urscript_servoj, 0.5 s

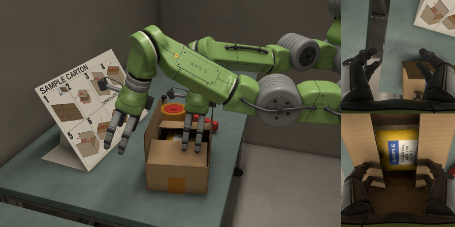R joints -30 6 84 13 39 -122 161, 529 50 129, 8 0 -100, 0 -100 0, 123, tips 18 -70 147, 18 70 146, -18 70 146, -18 -70 146. L joints 0 27 50 41 42 -121 132, 702 198 202, 33 0 -94, 1 -100 0, 91, tips 18 53 146, 18 -53 146, -18 -54 147, -18 54 146. Torso joints 657. Base. Camera 452 887 651, 15 -87 -47, -99 -17 -1
servoj([-0.5274, 0.1014, 1.4617, 0.2257, 0.6839, -2.1212, 2.8147]) # right
rq_move(5) # right
set_thumb([0.018, -0.070, 0.147]) # right
set_index([0.018, 0.070, 0.146]) # right
set_middle([-0.018, 0.070, 0.146]) # right
set_ring([-0.018, -0.070, 0.146]) # right
servoj([-0.0011, 0.4744, 0.8707, 0.7095, 0.7244, -2.1204, 2.3045]) # left
rq_move(71) # left
set_thumb([0.018, 0.053, 0.146]) # left
set_index([0.018, -0.053, 0.146]) # left
set_middle([-0.018, -0.054, 0.147]) # left
set_ring([-0.018, 0.054, 0.146]) # left
set_torso([0.657])
set_base([0.000, 0.000, 0.0000])

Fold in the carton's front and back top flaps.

servoj([-0.5266, 0.0789, 1.4117, 0.2711, 0.6592, -2.0782, 2.7897]) # right
rq_move(6) # right
set_thumb([0.018, -0.070, 0.146]) # right
set_middle([-0.018, 0.070, 0.147]) # right
set_ring([-0.018, -0.070, 0.147]) # right
servoj([-0.0017, 0.2191, 1.0050, 0.8571, 0.7424, -2.1518, 2.3226]) # left
set_thumb([0.018, 0.054, 0.146]) # left
set_middle([-0.018, -0.054, 0.146]) # left
set_ring([-0.018, 0.053, 0.146]) # left
set_base([0.000, 0.000, -0.0001])
